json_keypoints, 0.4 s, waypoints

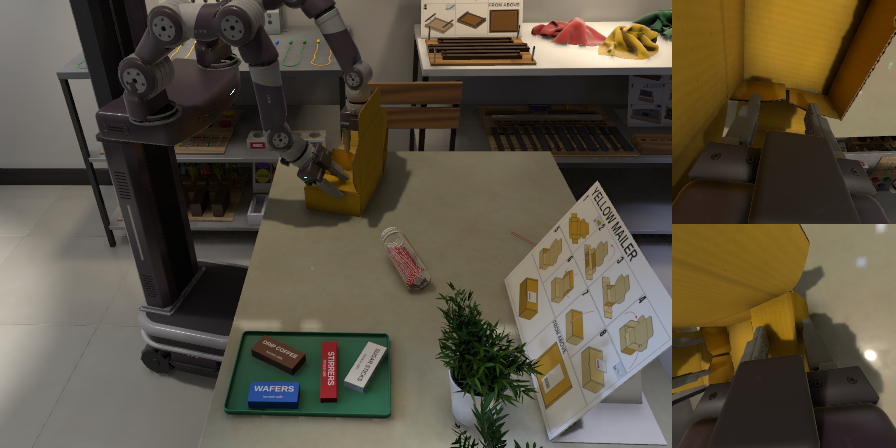R 518 -115 835, 60 31 -74, -4 -91 -42, 47. L 514 110 829, 0 0 -100, -100 3 0, 60. Base. Camera 890 -1396 1628, -24 79 -57, 96 27 -3
{"right": {"points": [446.8, -152.6, 924.1, 519.9, -85.0, 849.3, 517.1, -145.7, 821.5]}, "left": {"points": [513.0, 110.0, 948.7, 473.5, 111.3, 828.5, 553.6, 109.1, 828.9]}, "base": [0.0, 0.0, 0.000]}

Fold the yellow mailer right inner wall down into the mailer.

{"right": {"points": [447.4, -142.1, 908.3, 519.9, -86.0, 825.0, 517.0, -144.7, 805.9]}, "left": {"points": [513.6, 110.8, 942.7, 473.3, 112.0, 822.7, 553.5, 109.5, 822.6]}, "base": [-0.1, 0.3, 0.001]}
